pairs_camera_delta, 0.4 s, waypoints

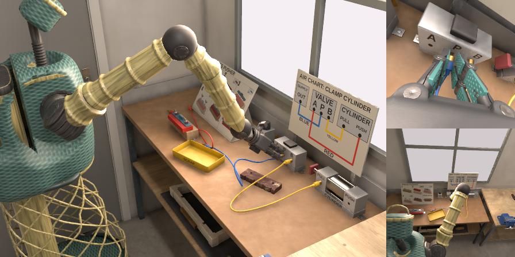R 355 104 1886, 72 45 53, 45 28 -85, 15. Camera 1109, -5 -87 -49

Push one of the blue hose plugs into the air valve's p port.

position x=+2 y=-2 z=+0 rotation rx=+1.4 ry=+1.2 rz=-4.0 grip=-15
